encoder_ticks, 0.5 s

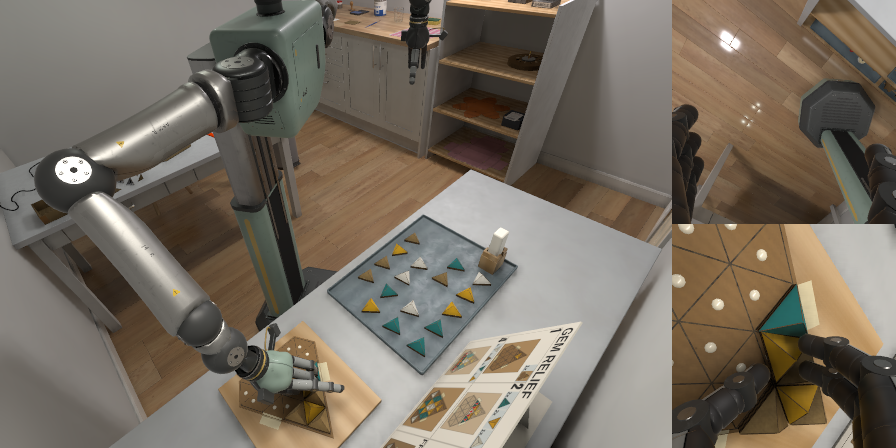R joints 86 114 -131 98 -25 14 56, 260 -605 893, 42 19 -89, 85 25 45, 22, tips 0 -20 145, 23 20 146, 0 19 147, -23 94 136. L joints 0 123 2 128 -69 26 -136, 367 422 1194, 0 0 -100, 0 -100 0, 126, tips 0 76 145, 23 -74 147, 0 -74 147, -23 -74 147. Torso joints 869. Base. Camera 465 -870 1653, -24 69 -68, 96 26 -7
3031,3345,556,3158,1760,2213,2686,22,0,-20,145,23,20,146,0,19,147,-23,94,136,2045,3447,2068,3506,1262,2346,497,126,0,76,145,23,-74,147,0,-74,147,-23,-74,147,869,0,0,2048

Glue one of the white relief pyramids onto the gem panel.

2991,3340,683,3280,1639,2125,2701,25,0,-22,145,23,20,146,0,20,147,-23,102,129,2042,3447,2070,3505,1262,2346,497,126,0,76,145,23,-74,147,0,-74,147,-23,-74,147,869,0,0,2048
